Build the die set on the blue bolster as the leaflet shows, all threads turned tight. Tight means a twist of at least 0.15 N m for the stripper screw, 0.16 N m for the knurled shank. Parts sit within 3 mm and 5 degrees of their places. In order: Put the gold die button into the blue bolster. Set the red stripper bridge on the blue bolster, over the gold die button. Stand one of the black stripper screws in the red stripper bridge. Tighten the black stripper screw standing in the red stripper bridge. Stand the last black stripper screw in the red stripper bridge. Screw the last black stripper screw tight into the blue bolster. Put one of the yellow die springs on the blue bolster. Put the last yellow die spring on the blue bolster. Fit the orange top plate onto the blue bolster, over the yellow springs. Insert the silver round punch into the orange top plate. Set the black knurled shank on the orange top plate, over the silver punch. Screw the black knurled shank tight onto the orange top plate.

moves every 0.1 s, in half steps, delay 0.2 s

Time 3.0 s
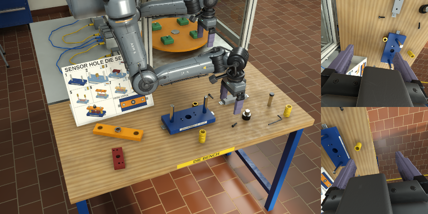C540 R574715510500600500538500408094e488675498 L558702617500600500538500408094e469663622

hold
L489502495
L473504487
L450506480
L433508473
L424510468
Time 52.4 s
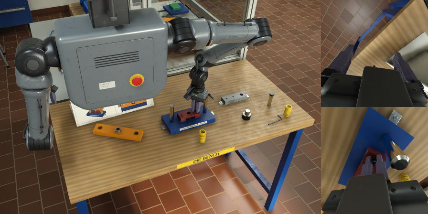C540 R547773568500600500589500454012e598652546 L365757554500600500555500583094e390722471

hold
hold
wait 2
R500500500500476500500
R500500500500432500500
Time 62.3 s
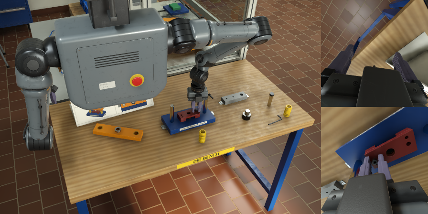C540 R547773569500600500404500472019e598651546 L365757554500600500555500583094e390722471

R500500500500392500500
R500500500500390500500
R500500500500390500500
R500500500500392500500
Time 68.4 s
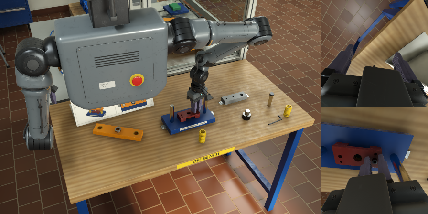C540 R547773568500600500562500579019e598651546 L365757554500600500555500583094e390722471

R500500500500392500500
R500498500500392500500
R500498500500390500500
R500500500500392500500
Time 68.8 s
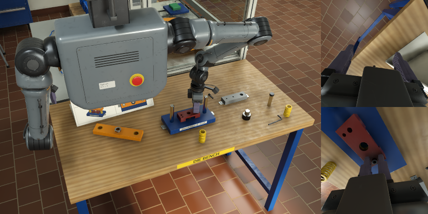C540 R547772568500600500483500598019e598651546 L365757554500600500555500583094e390722471

R500500500500392500500
R500500500500390500500
R500500500500390500500
R500500500500392500500e497494510
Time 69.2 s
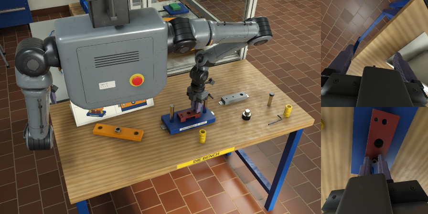C540 R547772569500600500421500562019e598651546 L365757554500600500555500583094e390722471

R500500500500392500500
R499500502500384500500
R501500498500388500500
R501500498500390500500
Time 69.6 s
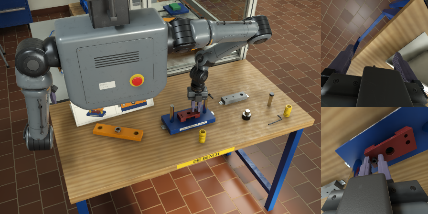C540 R547772569500600500404500473019e597651547 L365757554500600500555500583094e390722471

R500500500500392500500
R500500500500392500500
R500500500500390500500
R500500500500390500500
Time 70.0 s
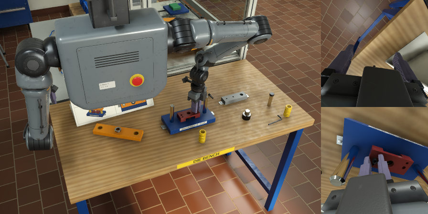C540 R547772568500600500456500410019e598651547 L365757554500600500555500583094e390722471

R500500500500398500500
R500500500500438500500
R500500500500480500500
hold
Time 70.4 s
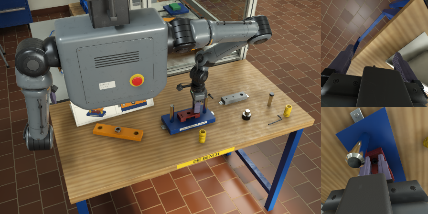C540 R547772568500600500523500403019e598651547 L365757554500600500555500583094e390722471

hold
R500500500500500500481
hold
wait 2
R500500500500508500500
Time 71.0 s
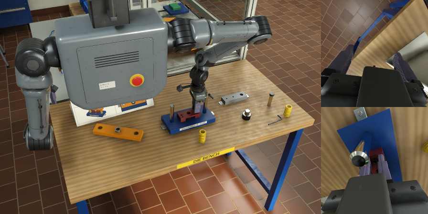C540 R547772568500600500524500403012e598651547 L365757554500600500555500583094e390722471

R500500500500546500500
R500500500500588500500
R500500500500606500500
R500500500500608500500
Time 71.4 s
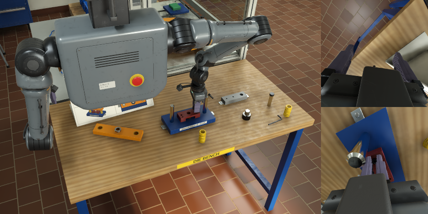C540 R547772568500600500500500400012e598651547 L365757554500600500555500583094e390722471

R500500500500608500500
R500500500500610500500
R500500500500610500500
R500500500500608500500
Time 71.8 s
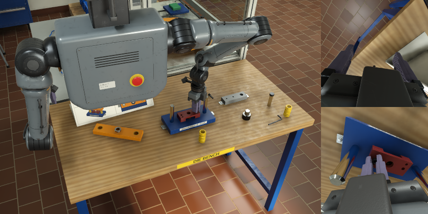C540 R547773568500600500433500426012e598651546 L365757554500600500555500583094e390722471

R500500500500608500500
R500500500500610500500
R500500500500610500500
R500498500500608500500
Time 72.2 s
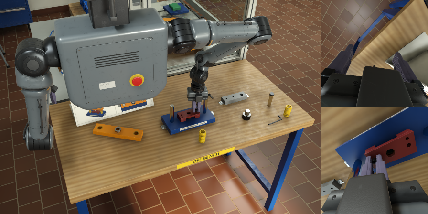C540 R547773568500600500400500500012e598651546 L365757554500600500555500583094e390722471

R500498500500608500500
R502498501500608500500
R502498501500610500500
R502498501500610500500
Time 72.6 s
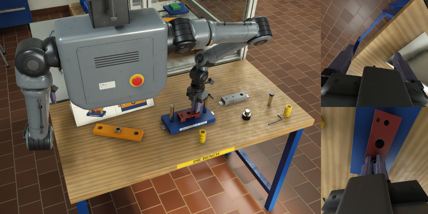C540 R547773568500600500441500581012e598651546 L365757554500600500555500583094e390722471

R502498501500608500500
R502498501500608500500
R502498501500610500500
R500498500500610500500
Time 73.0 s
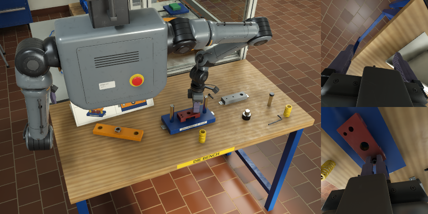C540 R547773568500600500520500598012e598651546 L365757554500600500555500583094e390722471

R500498500500608500500e498496506
R500498500500608500500
R500498500500608500500
R500498500500610500500
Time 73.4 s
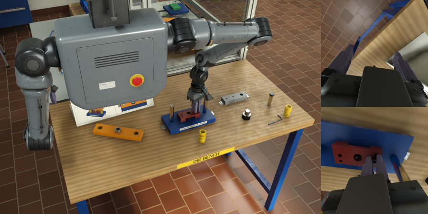C540 R547773568500600500586500551012e598651546 L365757554500600500555500583094e390723471

R500498500500610500500
R500498500500602500500
R500498500500562500500
R500498500500522500500
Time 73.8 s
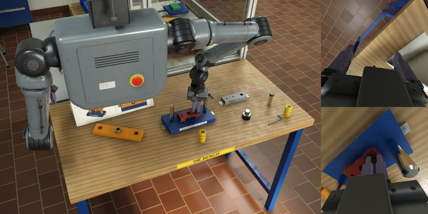C540 R547773568500600500595500470012e598651546 L365757554500600500555500583094e390723471

hold
hold
R500498500500500500510
R500498500500500500507
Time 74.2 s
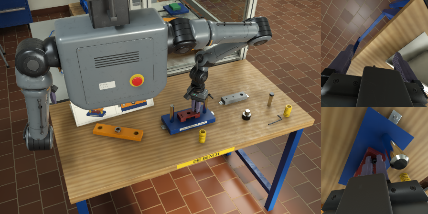C540 R547773568500600500588500453012e598651546 L365757554500600500555500583094e390723471

hold
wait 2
R500498500
R500496500500492500500
R500496500500452500500
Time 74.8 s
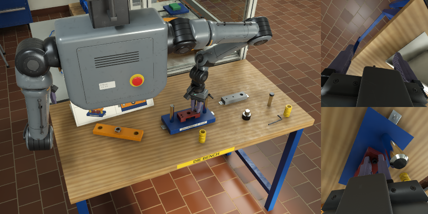C540 R547772568500600500588500453019e598651546 L365757554500600500555500583094e390723471

R500498500500412500500
R500500500500396500500
R500500500500392500500
R500500500500390500500
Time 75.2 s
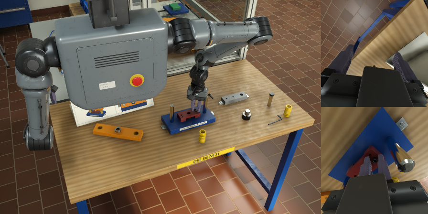C540 R547772568500600500600500497019e598651546 L365757554500600500555500583094e390723471

R500500500500390500500
R500500500500390500500
R502500501501392498500
R503500499501392498500
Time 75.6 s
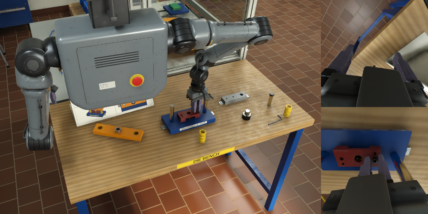C540 R547772569500600500569500572019e598651546 L365757554500600500555500583094e390723471

R501500498500390500500
R500500500500390500500
R499500502500392500500
R500500500500390500500
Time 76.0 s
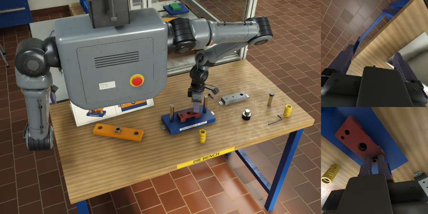C540 R547772568500600500493500600019e598651545 L365757554500600500555500583094e390723471

R500500500500390500500
R500500500501392498500
R500500500501392498500e498496508
R498500499500390500500
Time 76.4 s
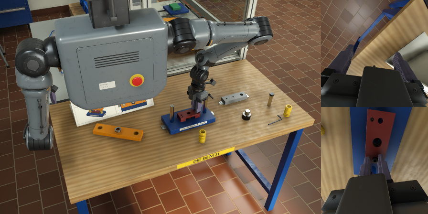C540 R547772568500600500421500562019e598651546 L365757554500600500555500583094e390723471

R499500502500390500500
R501502498498392499500
R500500500500390500500 L500500500
R500500500500390500500
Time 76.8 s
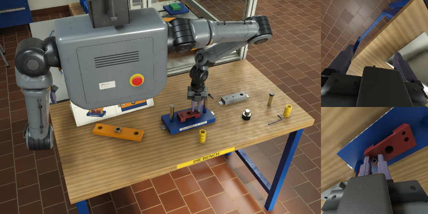C540 R547772568500600500401500483019e598651547 L365757554500600500555500583094e390722471

R501500498500392500500
R500500500500392500500
R500500500500390500500
R500500500500390500500
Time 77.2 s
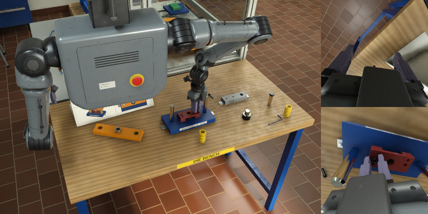C540 R547772568500600500447500415019e598650546 L365757554500600500555500583094e390722471

R500500500500398500500
R500500500500438500500
R500500500500480500500
hold
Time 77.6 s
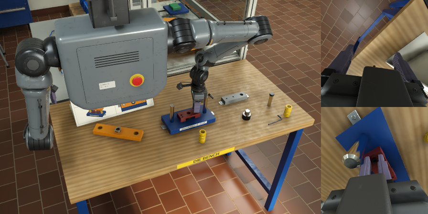C540 R547772568500600500520500402019e598650546 L365757554500600500555500583094e390722471

hold
R500500500500500500481
hold
hold
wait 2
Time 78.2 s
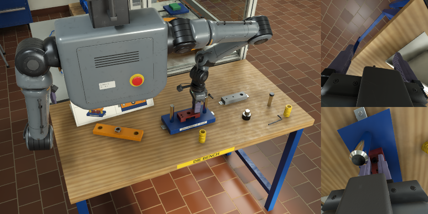C540 R547772568500600500524500403017e598650546 L365757554500600500555500583094e390722471

hold
R500500500500508500500
R500500500500546500500
R500500500500588500500
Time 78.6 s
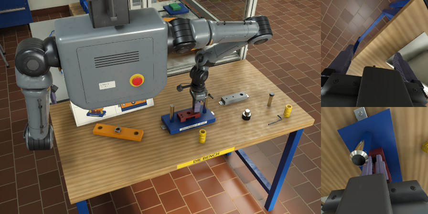C540 R547772568500600500522500402011e598650546 L365757554500600500555500583094e390722471

R500500500500606500500
R500498500500608500500
R500498500500608500500
R500498500500610500500
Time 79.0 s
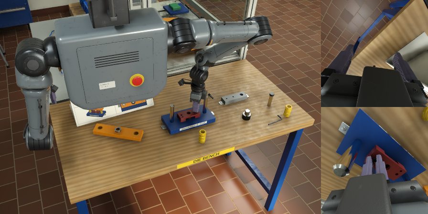C540 R547772568500600500450500413011e598651546 L365757554500600500555500583094e390722471

R500498500500610500500
R500498500500610500500
R500498500500610500500
R500498500500608500500
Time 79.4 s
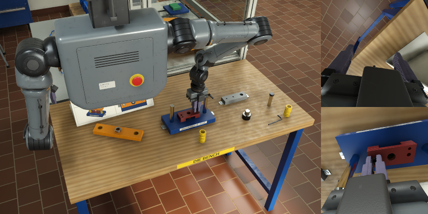C540 R547772568500600500402500479011e598651546 L365757554500600500555500583094e390722471

R500498500500608500500
R500498500500610500500
R500498500500610500500
R500498500500608500500
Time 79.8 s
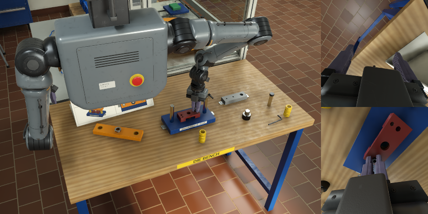C540 R547772568500600500419500559011e598651546 L365757554500600500555500583094e390722471

R500498500500608500500e499496504
R500498500500610500500
R500498500500610500500
R500498500500608500500
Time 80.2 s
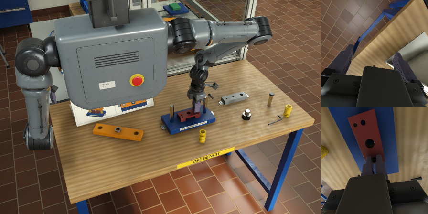C540 R547772568500600500489500599011e598651546 L365757554500600500555500583094e390722471

R500498500500608500500
R500498500500610500500
R500498500500610500500
R502498501500610500500
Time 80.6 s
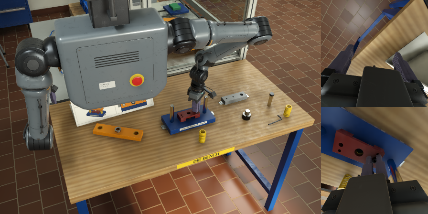C540 R547772568500600500566500575012e598651546 L365757554500600500555500583094e390722471

R500498500500610500500
R500498500500610500500
R500500500500610500500
R500500500500602500500
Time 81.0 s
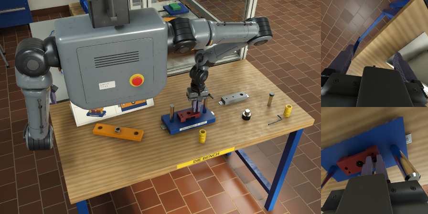C540 R547772568500600500600500501011e598651546 L365757554500600500555500583094e390722471

R500500500500564500500
R500500500500522500500
hold
hold
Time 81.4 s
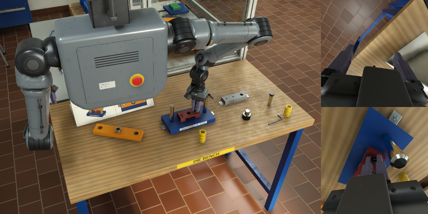C540 R547772568500600500589500454012e598651545 L365757554500600500555500583094e390722471

hold
hold
hold
R500502500
hold
hold
R500502500500500500510
R500502500500500500508
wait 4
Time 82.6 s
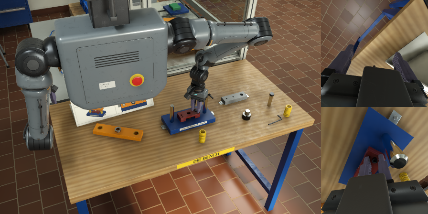C540 R547772568500600500589500454020e598651545 L365757554500600500555500583094e390722471

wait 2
R500478500
R499452502
R495432509498494499500
R484422518496488501509
R473432533492480504500
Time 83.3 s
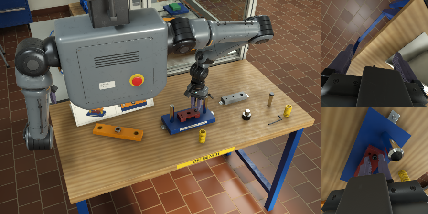C540 R547765569500600500589500454020e599646544 L365757554500600500555500583094e390722471

R466448548491472503500
R466468561489468503500e477528547
R472482569489466503500e469536553
R490494574489466503500e464534554
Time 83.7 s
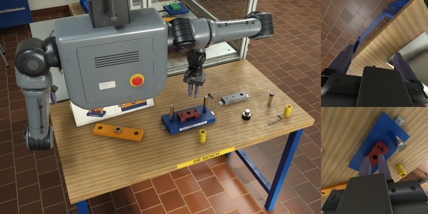C540 R541752577498600494596500470029e597648549 L365757554500600500555500583094e390722471

R510508568487468500500
R532516564489468501500
R550524553489468501500
R562528544490468499500
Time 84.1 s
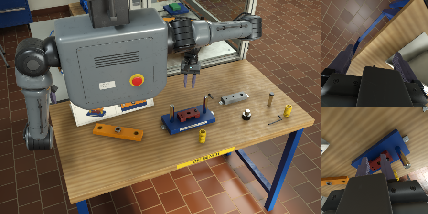C540 R540751593499599485600500496029e590655559 L365757554500600500555500583094e390722471

R563528539490468497500e477506528
R567528535490466497500e475496534
R568530538490466497500e470496537
R566534537491468495500e462506541
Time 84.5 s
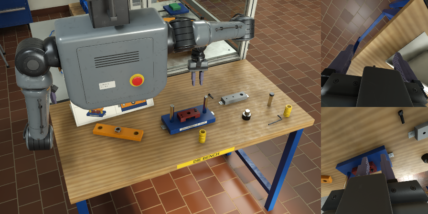C540 R554757602504597477598500520029e585656566 L365757554500600500555500583094e390722471

R559538539491468495500
R548550540491472495500
R537560537493478496500
R520556523497486497500e447528530
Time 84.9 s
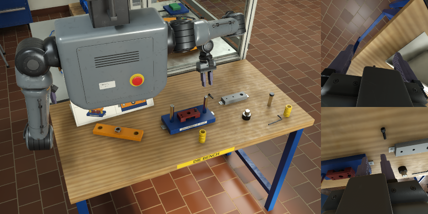C540 R568765611513595471590501544029e574660575 L365757554500600500555500583094e390722471

R506544508e467516517
R501524503
hold
R500502500
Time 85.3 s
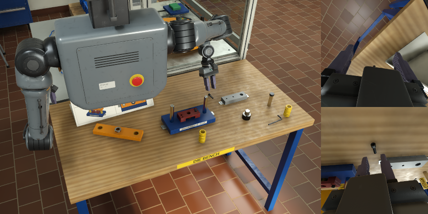C540 R572776615517594470586500551029e565665580 L365757554500600500555500583094e390723471

hold
R500504500
R500520500
R500536500
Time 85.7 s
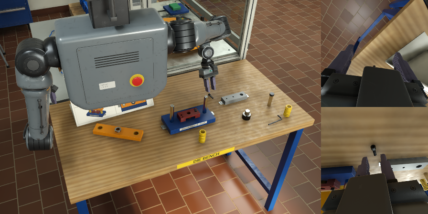C540 R572777616517594470586500551029e565666580 L365757554500600500555500583094e390723471

R498540499
R500534500
R502520501503500499500
hold
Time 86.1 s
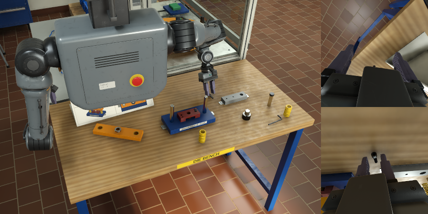C540 R572785616517594470586500551029e559671581 L365757554500600500555500583094e390723471

R500500500
R500500500500500500471
hold
R500500500
hold
